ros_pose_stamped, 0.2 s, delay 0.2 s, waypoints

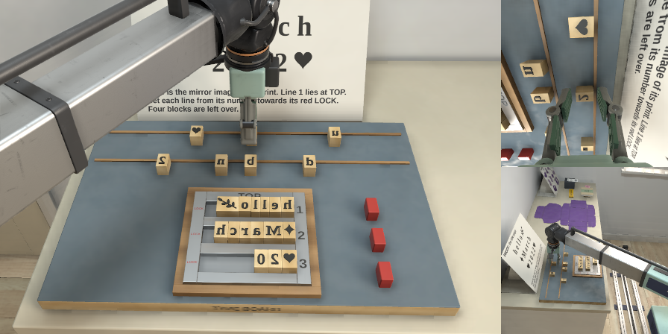R 522 709 57, 0 0 -100, -1 100 0, 40. Camera 551 103 584, -3 70 -72, 100 4 -1
pose: {position: {x: 0.5218, y: 0.7093, z: 0.0574}, orientation: {x: -0.006, y: 1.000, z: -0.001, w: 0.001}}
gripper: {position: 0.0401}

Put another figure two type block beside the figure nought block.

pose: {position: {x: 0.5227, y: 0.7089, z: 0.0516}, orientation: {x: -0.009, y: 1.000, z: -0.001, w: 0.002}}
